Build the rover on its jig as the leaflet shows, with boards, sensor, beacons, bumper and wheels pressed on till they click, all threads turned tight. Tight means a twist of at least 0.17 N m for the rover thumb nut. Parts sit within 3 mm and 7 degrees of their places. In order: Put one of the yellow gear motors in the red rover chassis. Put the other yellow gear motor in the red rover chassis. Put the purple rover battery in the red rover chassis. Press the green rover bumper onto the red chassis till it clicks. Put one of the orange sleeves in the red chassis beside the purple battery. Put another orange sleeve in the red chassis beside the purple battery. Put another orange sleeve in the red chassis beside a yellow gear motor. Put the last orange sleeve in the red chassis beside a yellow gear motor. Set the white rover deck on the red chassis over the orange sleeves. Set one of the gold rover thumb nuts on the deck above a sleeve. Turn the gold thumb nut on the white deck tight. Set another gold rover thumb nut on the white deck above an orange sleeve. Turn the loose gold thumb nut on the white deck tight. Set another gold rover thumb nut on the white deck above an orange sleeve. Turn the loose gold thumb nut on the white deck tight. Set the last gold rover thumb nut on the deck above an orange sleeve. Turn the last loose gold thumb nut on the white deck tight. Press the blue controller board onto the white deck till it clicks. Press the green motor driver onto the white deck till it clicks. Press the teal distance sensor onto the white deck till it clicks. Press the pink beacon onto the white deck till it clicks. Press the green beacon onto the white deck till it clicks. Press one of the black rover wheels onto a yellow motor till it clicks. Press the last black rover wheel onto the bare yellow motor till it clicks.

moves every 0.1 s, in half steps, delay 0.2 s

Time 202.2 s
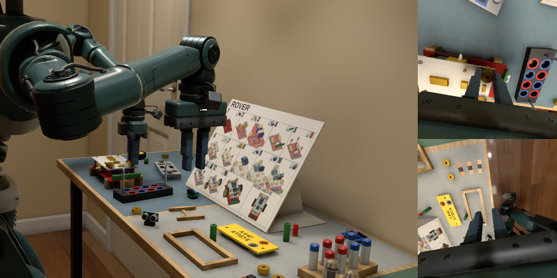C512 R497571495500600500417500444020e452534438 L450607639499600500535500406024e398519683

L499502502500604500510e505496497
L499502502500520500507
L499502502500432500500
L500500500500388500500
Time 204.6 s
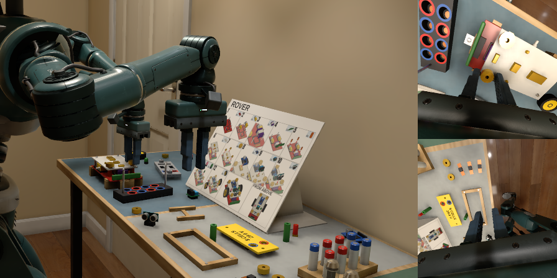C512 R497571495500600500417500444020e452534438 L449607639499600500426500567031e396524684

L500500500500396500483
L500500500500480500500
L500500500500568500500e505496497
L500500500500612500500
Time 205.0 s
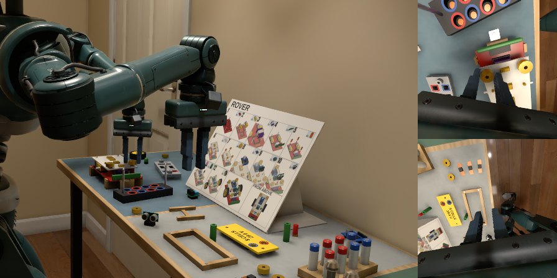C512 R497571496500600500417500444020e452534438 L449607639499600500400499497025e396525684

L500500500500620500500
L500500500500620500500e504490498
L500500500500622500500
L499500502500622500500
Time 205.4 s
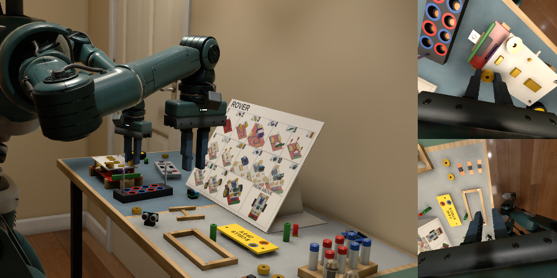C512 R497570496500600500417500444020e452534438 L449607639499600500436499577024e397523683

L499500502500620500500e501496498
L499502502500620500500
L499502502500622500500e500492500
L499502502500622500500
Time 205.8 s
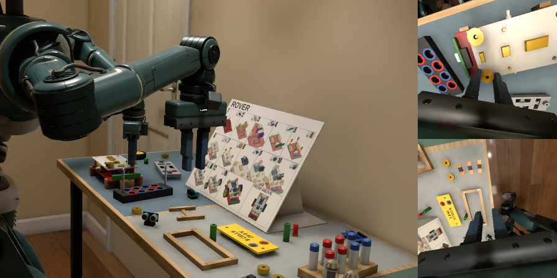C512 R497571495500600500417500444020e452534438 L449607639499600501510499600024e397523683

L500502500499622502500
L500502500499620502500e504494498
L500502500499620502500
L500502500499622502500
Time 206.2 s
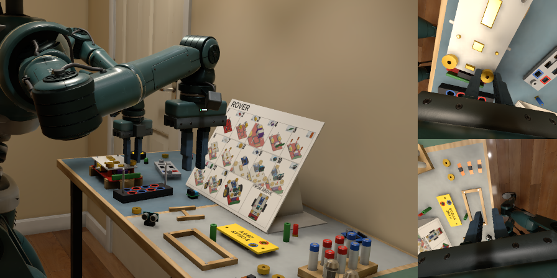C512 R497571495500600500417500444020e452534438 L449607639499600501584500554024e397522683

L502502501499620502500
L502502501499620502500e505492497
L502502501499620502500
L502502501500622500500
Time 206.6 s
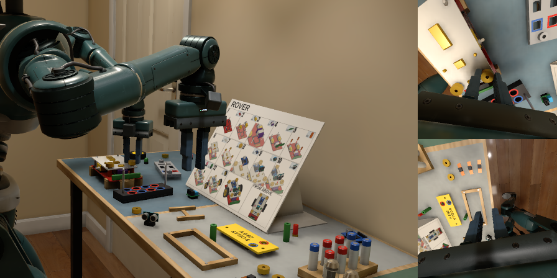C512 R497571495500600500417500444020e452534438 L449607639500600500595501469024e398521683

L502502501500622500500
L500502500500622500500e505494497
L500502500500620500500
L500502500500620500500
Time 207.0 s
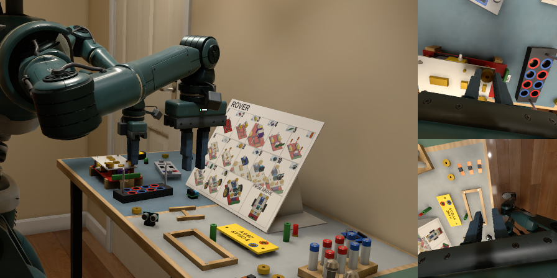C512 R497571495500600500417500444020e452534438 L450607639499600500534500406024e398520683

L500502500500612500500e505496497
L500502500500570500500
L500502500500526500500
hold
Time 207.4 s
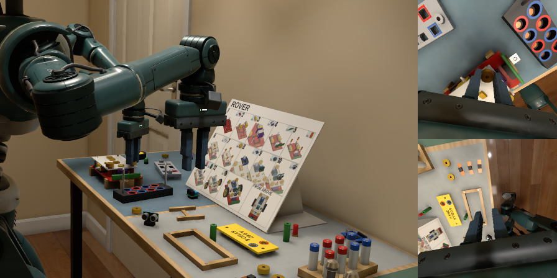C512 R497571495500600500417500444020e452534438 L450607639499600500454500411024e399519682

hold
L502502501500450500510
L502502501500400500506
L502502501500380500500e499504502
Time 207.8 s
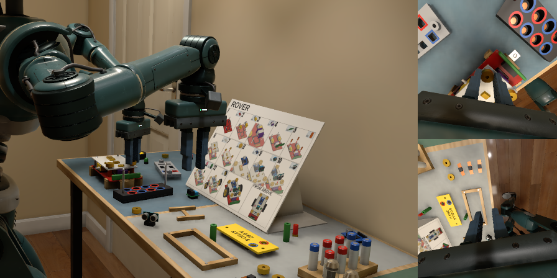C512 R497571495500600500417500444020e452534438 L450607639499600500453500412024e399518682

L500500500500378500500
L500498500500378500500
L499500502500378500500e496502502
L499500502500380500500
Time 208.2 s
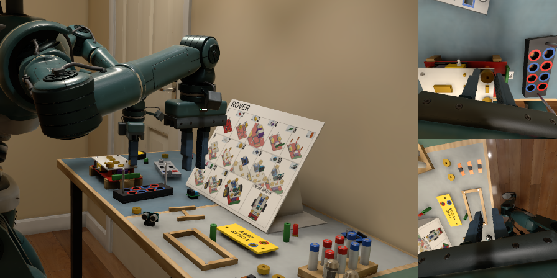C512 R497571495500600500417500444020e452534438 L450607639499600500538500407030e399519682

L500500500500380500500
L500500500502378501500
L498500499502378501500e499500502
L498500499501380498500
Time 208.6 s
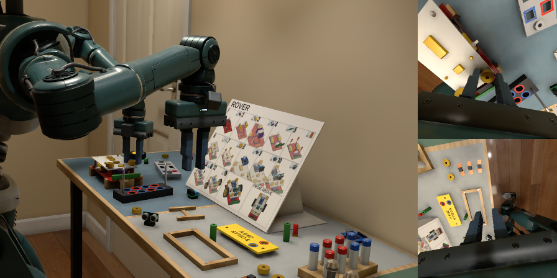C512 R497571495500600500417500444020e452534438 L450607639499600500596501472030e398521683

L500498500501380498500
L500500500500380500500e500502500
L500500500500378500500
L498500499500378500500
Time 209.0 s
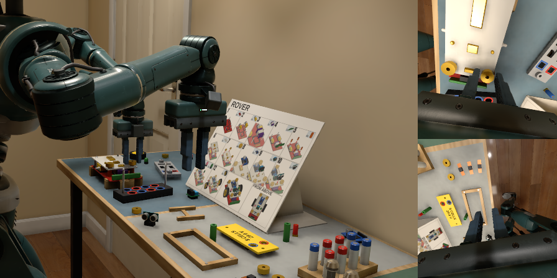C512 R497571496500600500417500444020e452534438 L449607639499600500575500566030e398522683

L498500499500378500500
L501500498500380500500e499500502
L501500498500380500500
L500500500500380500500
